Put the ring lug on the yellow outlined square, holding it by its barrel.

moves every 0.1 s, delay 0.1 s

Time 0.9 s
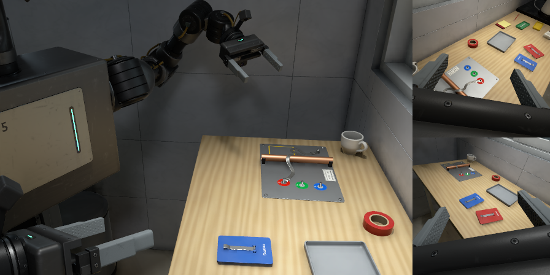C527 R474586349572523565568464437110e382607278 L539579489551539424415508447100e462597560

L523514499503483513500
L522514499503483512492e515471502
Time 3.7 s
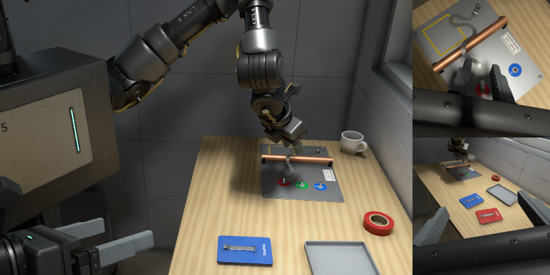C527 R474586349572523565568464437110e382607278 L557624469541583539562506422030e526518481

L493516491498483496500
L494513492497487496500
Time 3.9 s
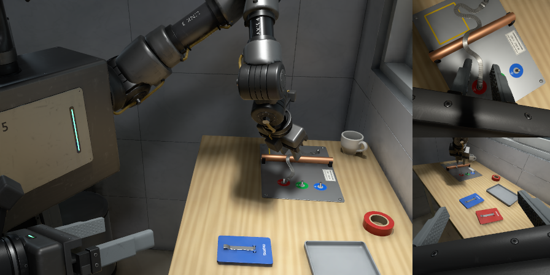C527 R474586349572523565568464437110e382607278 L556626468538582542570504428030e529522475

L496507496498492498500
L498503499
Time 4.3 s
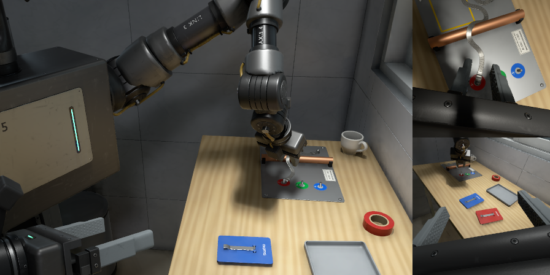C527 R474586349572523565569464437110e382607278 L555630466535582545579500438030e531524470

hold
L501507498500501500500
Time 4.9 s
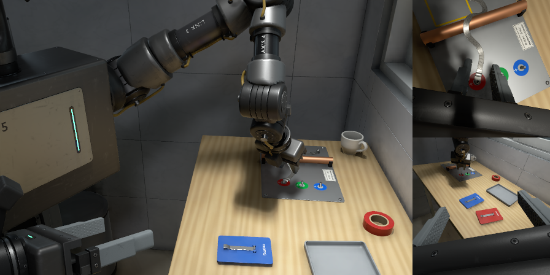C527 R474586349572523565568464437110e382607278 L555634465536582544577500436030e533528467

L500515499
L500511500499501499500
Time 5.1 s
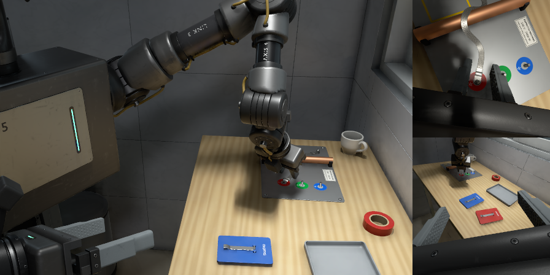C527 R474586349572523565569464437110e382607278 L555639464537582544576501435030e535531466

L500508500e505510503
L500504500500500500500e504508505
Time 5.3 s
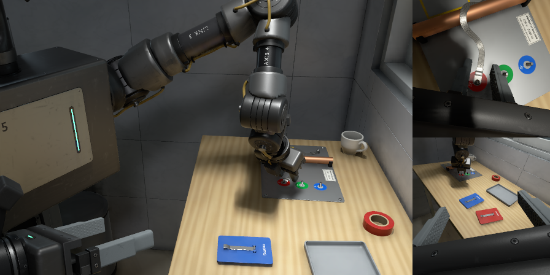C527 R474586349572523565569464437110e382607278 L555641464538582543576500435030e536532465

hold
hold
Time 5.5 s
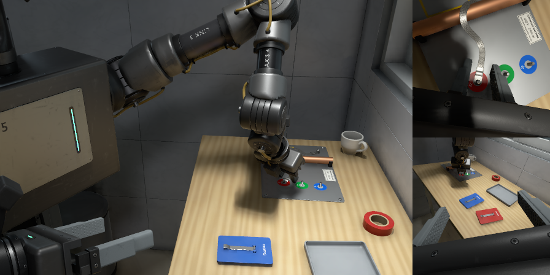C527 R474586349572523565568464437110e382607278 L555641464538582544576500435030e537534466

hold
L500501500500500500470
hold
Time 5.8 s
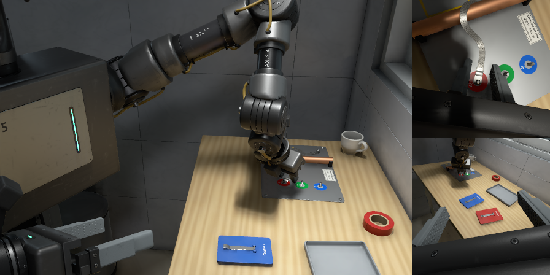C527 R474586349572523565568464437110e382607278 L555641464537582544576500435030e537534466

hold
hold
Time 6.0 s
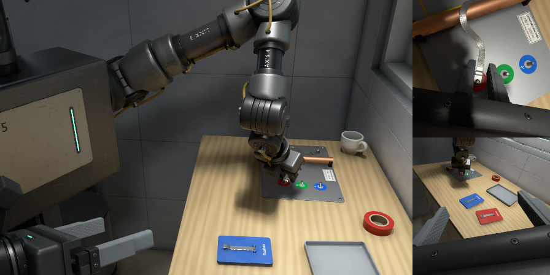C527 R474586349572523565568464437110e382607278 L555641464538582544576500435019e537534466

hold
hold
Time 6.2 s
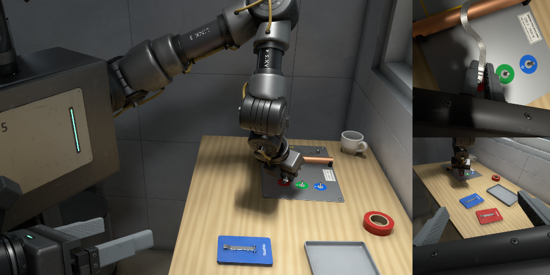C527 R474586349572523565568464437110e382607278 L555641464538582544576500435011e537534466

L500499500
L500497501
L500494501
L500491500
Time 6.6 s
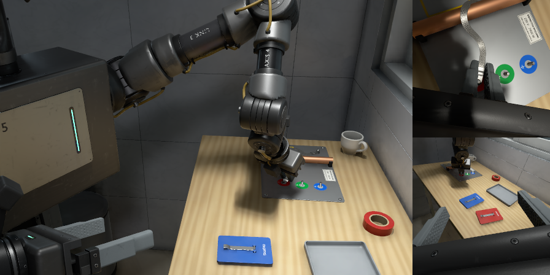C527 R474586349572523565569464437110e382607278 L555641464537582544576500435011e537534466

L500488500
L500487500
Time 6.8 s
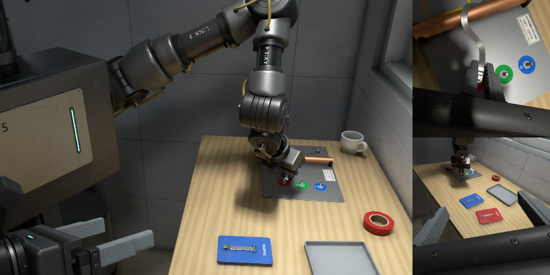C527 R474586349572523565569464437110e382607278 L555640464537582543576500435011e536533467

L500489500
hold
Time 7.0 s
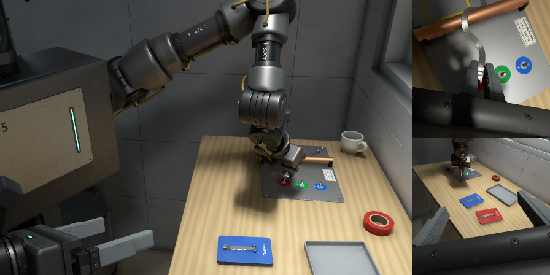C527 R474586349572523565569464437110e382607278 L555637464537582544576500435011e535531467

hold
hold
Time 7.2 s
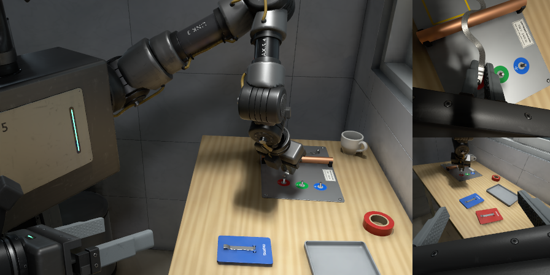C527 R474586349572523565569464437110e382607278 L555636464538582544576500435011e535530468

L502495509500504500500
L503489518500508500500
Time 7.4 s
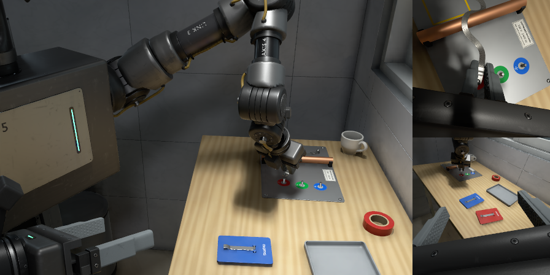C527 R474586349572523565569464437110e382607278 L555636464537582544576500435011e535530468

L503486529500513500500
L504487535500517500500e486493560
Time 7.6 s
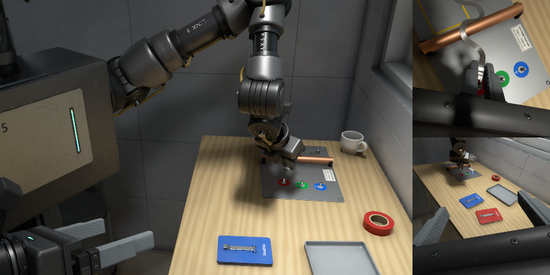C527 R474586349572523565569464437110e382607278 L556634467539582542573500431011e534529473

L505490538500520500500e480495569
L505492538500521500500e474498573
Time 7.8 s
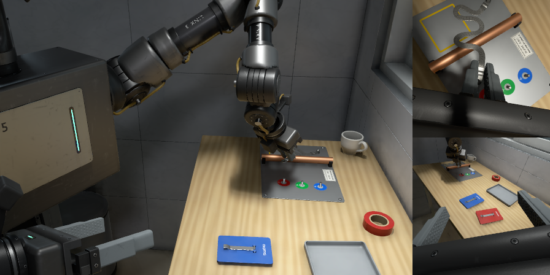C527 R474586349572523565569464437110e382607278 L556631474543582537565500424011e531527484

L504494536500520499500e470506576
L503496535500519499500e464515579
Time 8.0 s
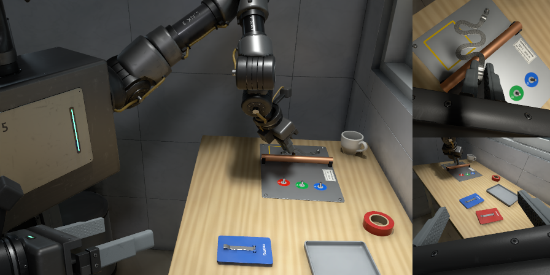C527 R474586349572523565569464437110e382607278 L558629483549582529551500414011e527527499

L504500533500518500500e459519574
L504503530501518500500e456517563
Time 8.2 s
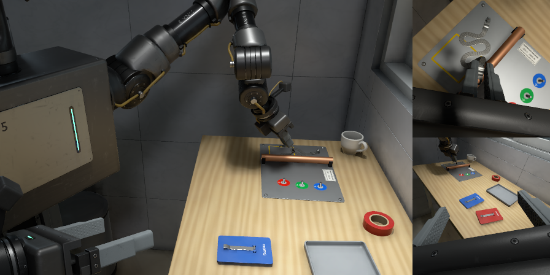C527 R474586349572523565569464437110e382607278 L558629489553582522540499408011e520529514

L504507527501517500500e457515552
L503515523500517499500e461519544
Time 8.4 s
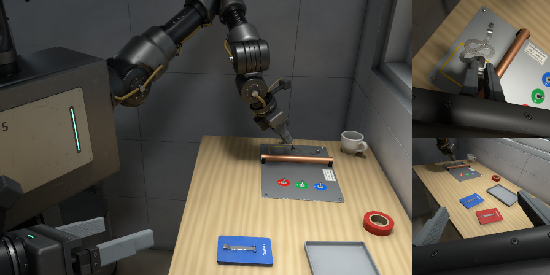C527 R474586349572523565569464437110e382607278 L559630495555582516528500404011e512533527

L503522518500514500500e472520533
L503524511500510500500
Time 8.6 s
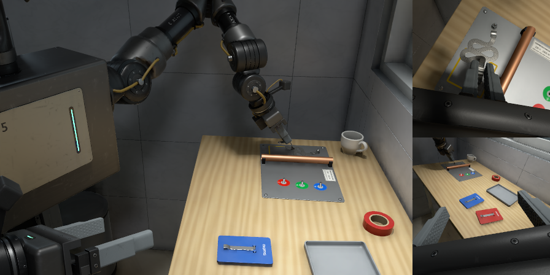C527 R474586349572523565569464437110e382607278 L560633499557582510518500402011e504536536

L502522505
L501516501500502500500
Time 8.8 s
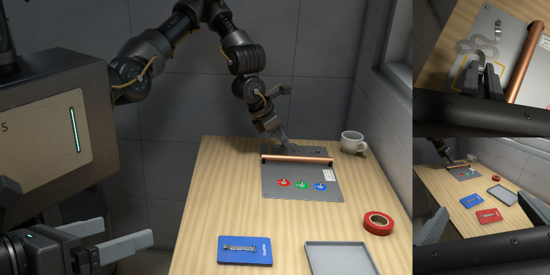C527 R474586349572523565569464437110e382607278 L560637501557582507513499401011e500540540

L500510501501501500500
L500505500
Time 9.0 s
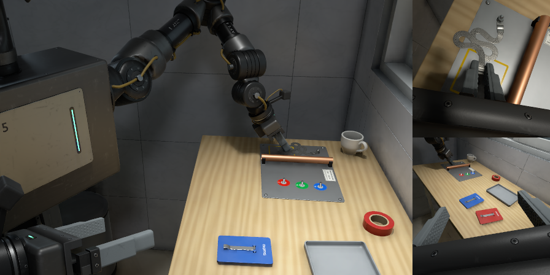C527 R474586349572523565569464437110e382607278 L561641501557582506511500401011e501543541

hold
L500500500
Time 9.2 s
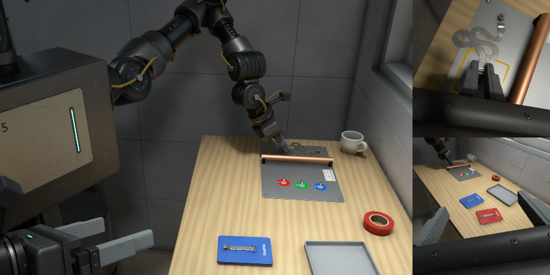C527 R474586349572523565569464437110e382607278 L561641501557582506511500401011e502544541

hold
L500500500500500500519
hold
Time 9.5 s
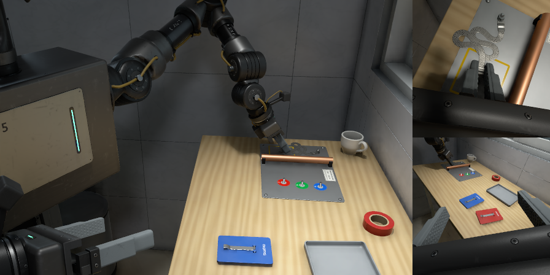C527 R474586349572523565569464437110e382607278 L561641501557582506511500401011e502544541

hold
L500500500
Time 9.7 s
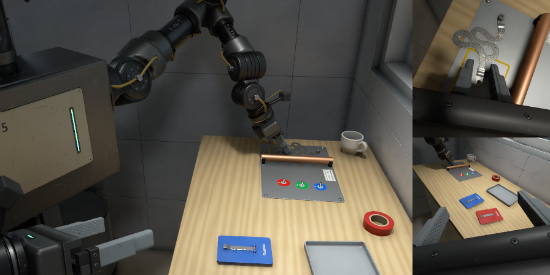C527 R474586349572523565569464437110e382607278 L561641501557582506511500401029e502544541

L500499500
L499492500
